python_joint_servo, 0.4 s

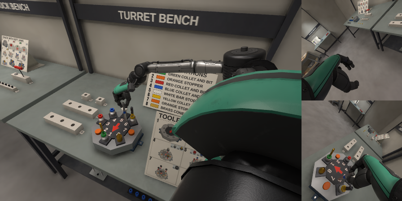R joints 69 79 -83 91 97 -40 -19, 495 -406 225, 0 0 -100, 91 42 0, 1, tips 15 35 124, 16 56 125, 6 45 63, -10 42 56, -22 41 51. L joints 85 87 -66 109 82 -74 23, 455 406 448, -1 0 -100, -100 -1 1, 43, tips 15 -17 125, 24 -76 125, 6 -76 125, -10 -41 66, -22 -39 59. Torso joints 427. Base. Head -51 38. Camera 56 -67 679, 49 -61 -62, -78 -63 0
right.servo_j([1.197, 1.379, -1.455, 1.587, 1.701, -0.696, -0.336])
right.gripper.move(0.001)
right.move_thumb(0.015, 0.035, 0.124)
right.move_index(0.016, 0.056, 0.125)
right.move_middle(0.006, 0.045, 0.063)
right.move_ring(-0.010, 0.042, 0.056)
right.move_little(-0.022, 0.041, 0.051)
left.servo_j([1.489, 1.523, -1.157, 1.902, 1.427, -1.294, 0.398])
left.gripper.move(0.043)
left.move_thumb(0.015, -0.017, 0.125)
left.move_index(0.024, -0.076, 0.125)
left.move_middle(0.006, -0.076, 0.125)
left.move_ring(-0.010, -0.041, 0.066)
left.move_little(-0.022, -0.039, 0.059)
torso.move(0.427)
base.move(0.000, 0.000, 0.000)
head.move(-0.894, 0.664)

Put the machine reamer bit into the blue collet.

right.servo_j([1.318, 1.070, -1.465, 1.174, 1.655, -0.785, -0.252])
right.gripper.move(0.000)
right.move_thumb(0.016, 0.047, 0.120)
right.move_index(0.018, 0.046, 0.121)
right.move_little(-0.021, 0.041, 0.051)
left.servo_j([1.490, 1.523, -1.156, 1.901, 1.429, -1.295, 0.397])
left.move_little(-0.021, -0.039, 0.059)
torso.move(0.426)
